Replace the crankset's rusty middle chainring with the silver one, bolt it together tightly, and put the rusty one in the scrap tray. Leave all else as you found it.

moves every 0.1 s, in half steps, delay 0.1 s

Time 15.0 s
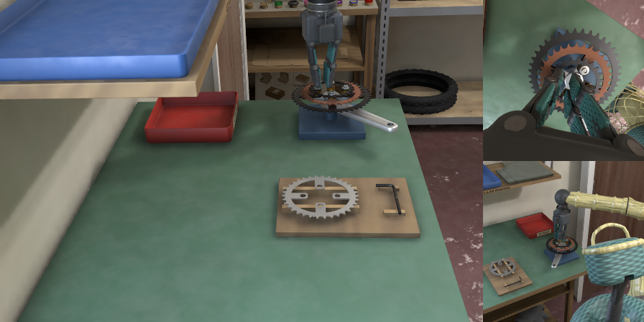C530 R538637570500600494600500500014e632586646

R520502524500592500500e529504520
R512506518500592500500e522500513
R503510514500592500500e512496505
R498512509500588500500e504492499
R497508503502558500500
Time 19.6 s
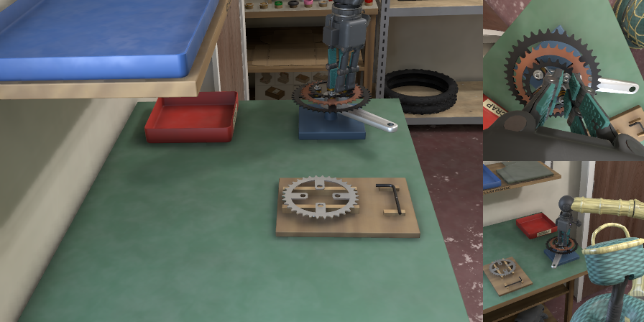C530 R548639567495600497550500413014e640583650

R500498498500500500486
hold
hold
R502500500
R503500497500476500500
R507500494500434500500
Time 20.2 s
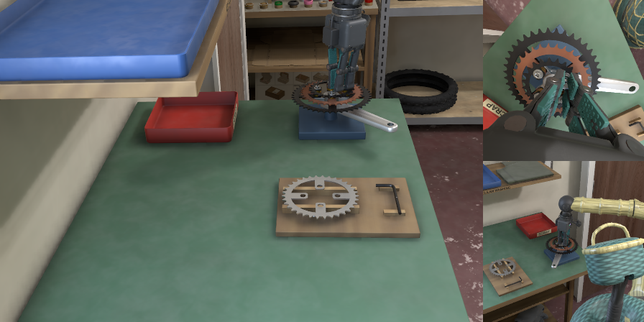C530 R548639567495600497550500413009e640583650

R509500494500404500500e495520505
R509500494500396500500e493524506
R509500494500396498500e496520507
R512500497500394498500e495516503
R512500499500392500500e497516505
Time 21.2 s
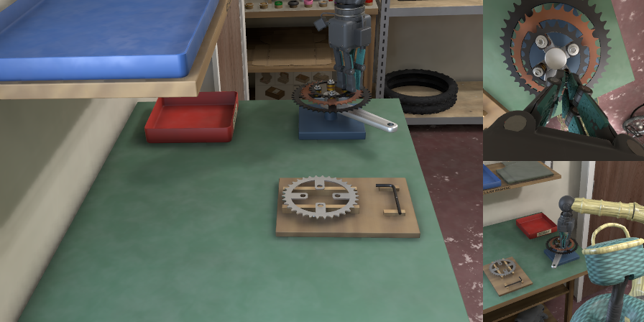C530 R553639566502600496578501562008e638590652

hold
R501500498500500500511
hold
hold
hold
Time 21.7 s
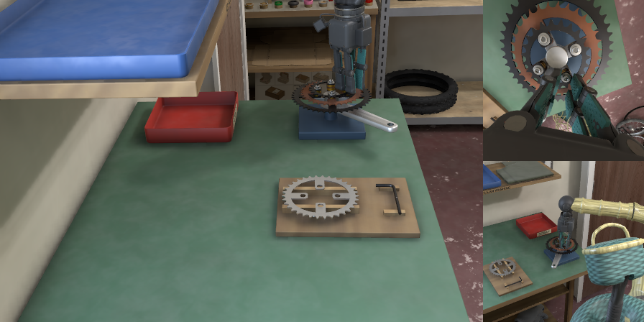C530 R553639566503600496576500565019e638590652

hold
R503500495503500503500
R509502487506500507500
R506502484506500507500
R499500488
R486500503502500500500
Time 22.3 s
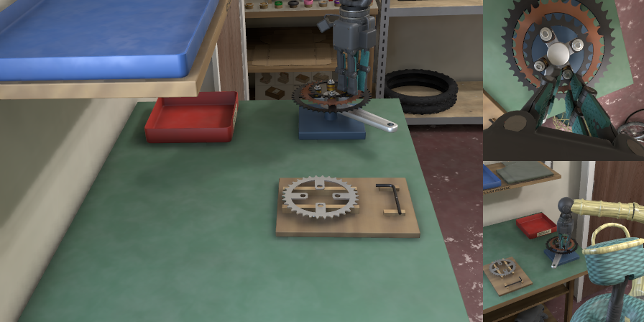C530 R554640564500600499576501564019e638589651

R476502520
R470502530
R469502534
R482502529e504516509
R503502522
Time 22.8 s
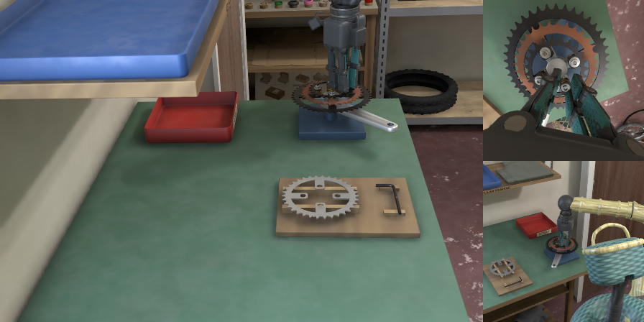C530 R548639569500600499576500564019e637589651

R519502504
R528500481
R533502465
R532504463
R517504469
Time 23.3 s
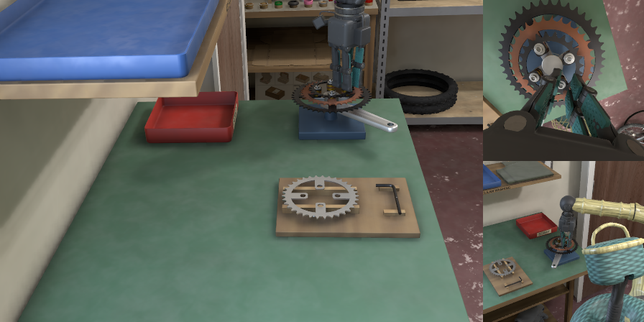C530 R552639568499600499577501564019e639591653

R498504476
R482504494
R473500517
R468500530
R467502533
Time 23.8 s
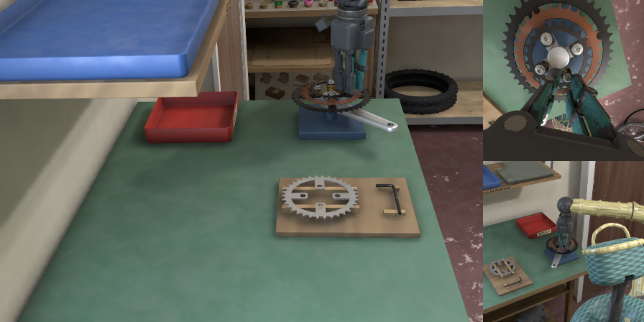C530 R552639566500600500577500564020e637589651

R484504529
R501504522
R517504504
R526500481e505506505
R533500467e498506500
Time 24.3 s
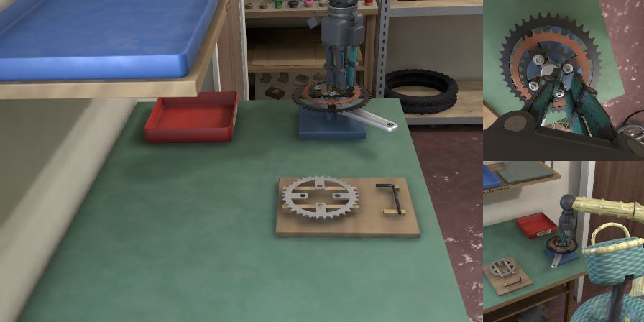C530 R549640572500600499577501564020e639591652

R533502465e498498499
R519502469
R501502477
R483500498
R474500519
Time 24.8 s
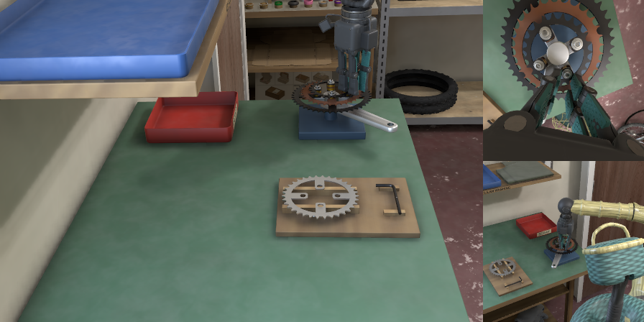C530 R554640564499600500576501564019e637589651

R468500528
R466502531
R481502525
R499504521
R517504504
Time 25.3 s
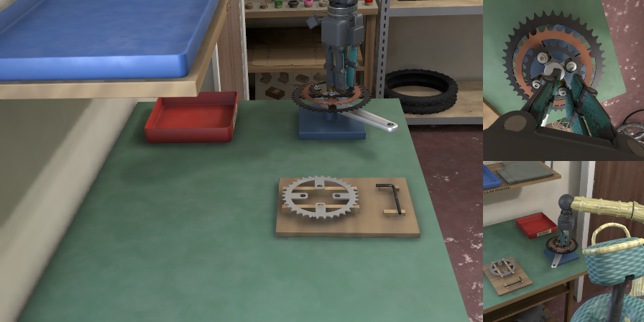C530 R548639571500600499576500564019e637590651

R528500481
R533500467
R535500465
R522500472e495500497
R508500484
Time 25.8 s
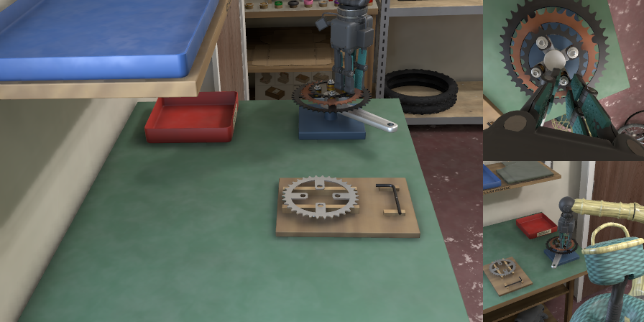C530 R553640566499600500576501564020e639590652

R500500492
hold
hold
R500500498
hold
R497500497
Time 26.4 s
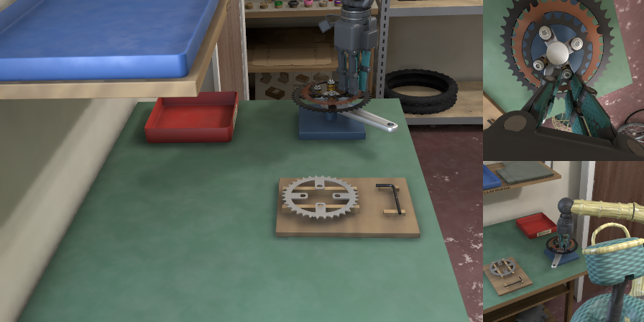C530 R554640564500600500576500564019e638590652

R492500494
R484500504
R476500518
R468500528
R467500533
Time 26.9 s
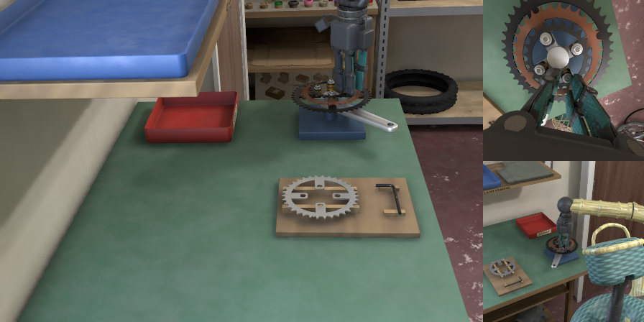C530 R552640566500600500577500564020e637589651

R482500527
R498502519
R516500500
R528500481
R531500468
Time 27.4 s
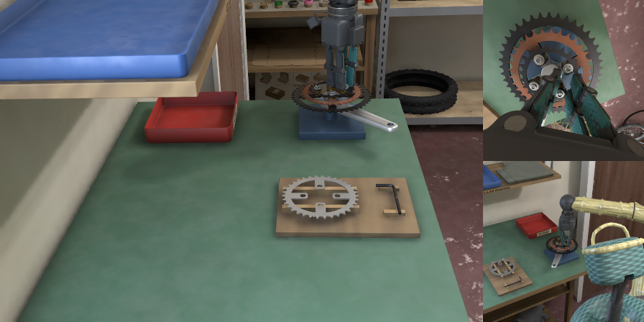C530 R549640571500600499576501564020e638591652

R535500465
R522500470e493500496
R501500477
R483500496
R475500516
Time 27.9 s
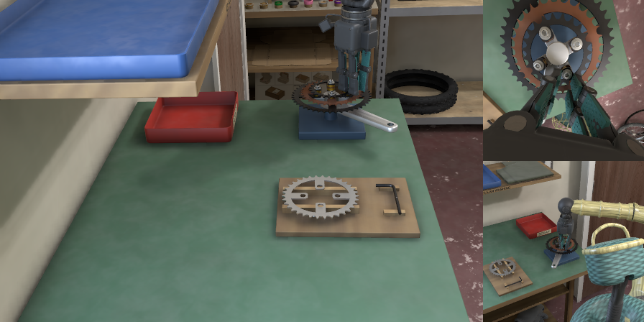C530 R554640564499600500576501564019e637590651

R468500530
R465500533
R481500525
R500500518
R517500502
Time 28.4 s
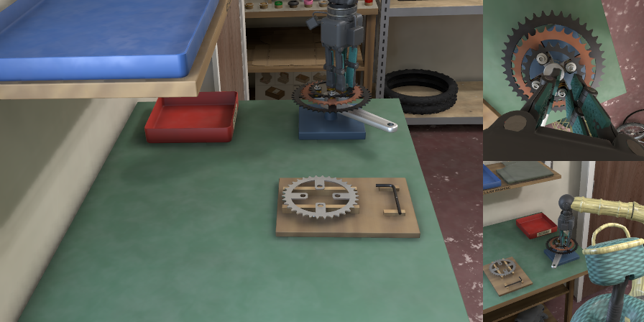C530 R548640571501600499576500564019e637590652

R526500481
R533500467
R533500465
R518500471
R499500480
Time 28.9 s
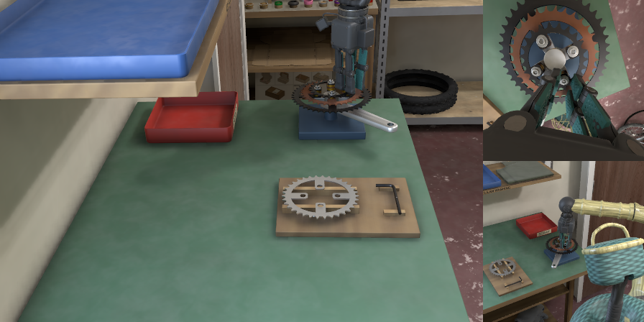C530 R554640566499600500576501565020e639590652

R483500496e488500493
R473500517
R468500530
R467500533
R473500525
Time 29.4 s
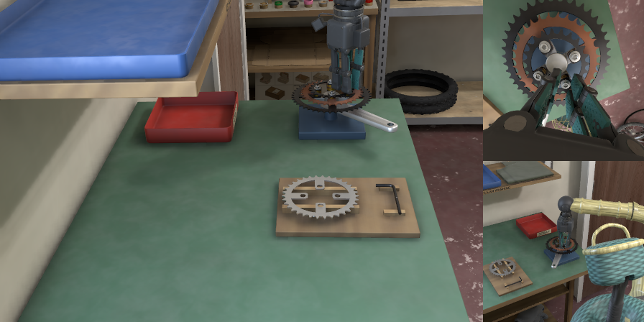C530 R550640568500600500577500564019e637590651

R476500520
R477500522
R472502527
R468502530
R469504534
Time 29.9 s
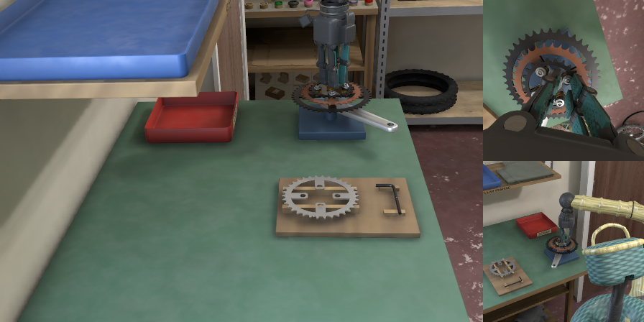C530 R544639575500600500576500565019e637590651

R485504530
R501504522
R517502504e514516515
R528500481
R533500467
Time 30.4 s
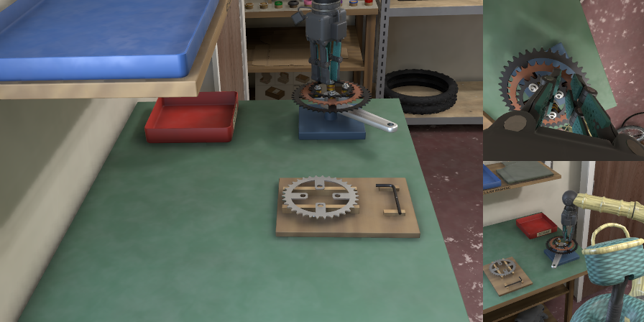C530 R541640581500600499577501564020e638592653

R533502465
R517502469
R498504476
R482504494
R473500517
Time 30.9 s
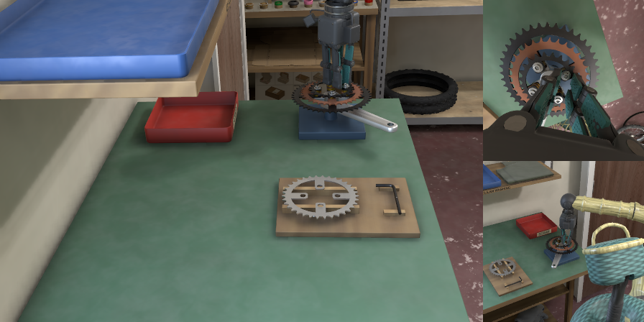C530 R546640574499600500576501564019e638591652

R468502530
R467504535
R483504531
R501504522
R518504506
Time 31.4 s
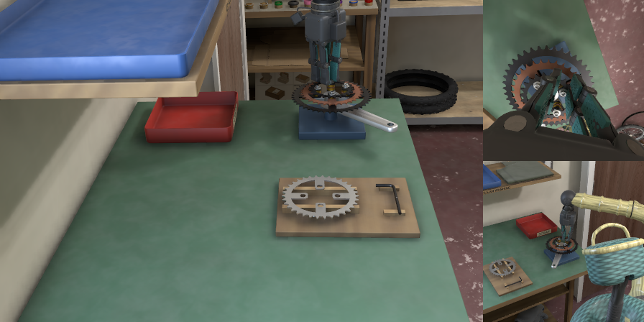C530 R540639580501600499576500564019e637591651

R529500483e508510508
R533500467
R535502465
R520502473
R508504482
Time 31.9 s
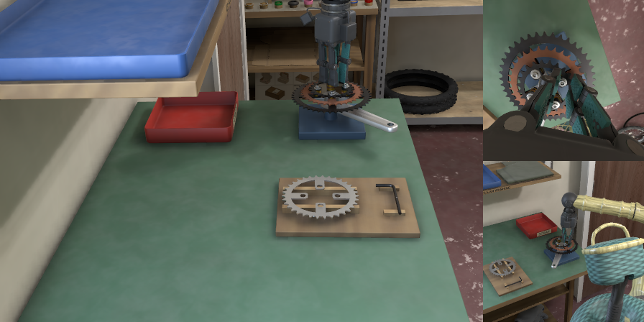C530 R546639576499600499577501564019e639592653

R498504490
hold
R500500498
hold
hold
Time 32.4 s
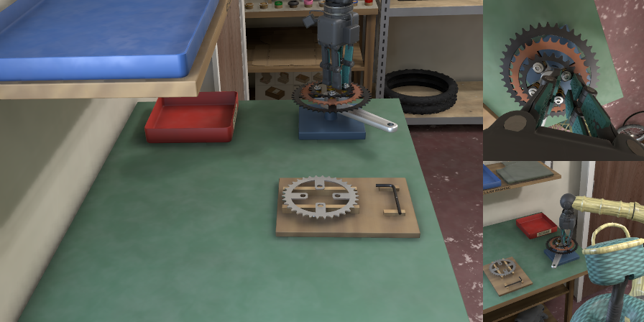C530 R546640574500600500576500564019e638591652

R497500497
R494500493
R486500503
R476500518
R468500528
R467500533
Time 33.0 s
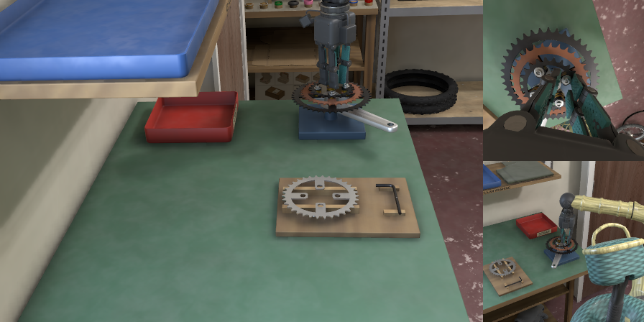C530 R544640575500600500577500564021e637590651

R480500529
R500500518
R516500500
R526500481e508510508
R533500467
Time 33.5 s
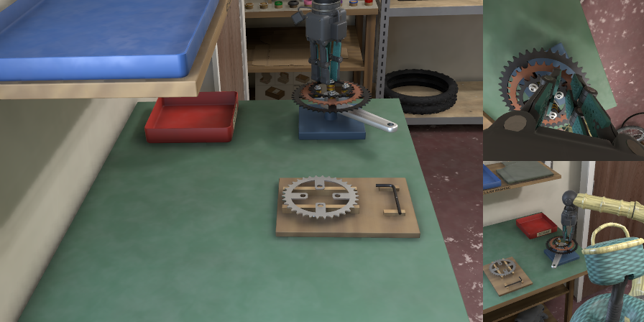C530 R541640581500600499577501564020e638592653

R535500465
R522500470
R503500477
R485500496
R473500517
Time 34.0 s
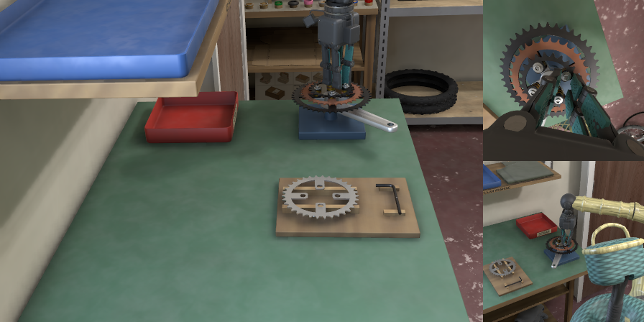C530 R546640574499600500576501564019e638591652

R468500528
R467500533
R482500527
R500500516
R517500502
